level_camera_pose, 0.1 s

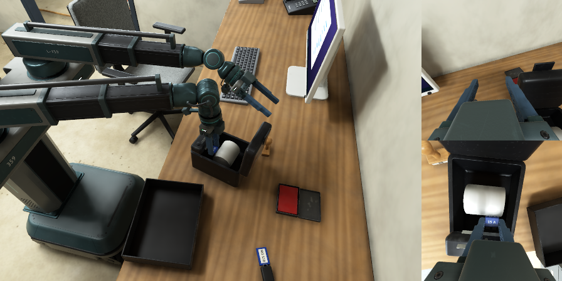R 6 757 582, 7 100 -4, -49 0 -87, 28. L 192 627 649, 78 45 -44, -50 0 -87, 58. Camera 864, 0 78 63, 100 1 0
R501689395507600496451500413028 L548657412578545456450500413058

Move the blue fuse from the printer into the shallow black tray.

R502688395518598490451500413025
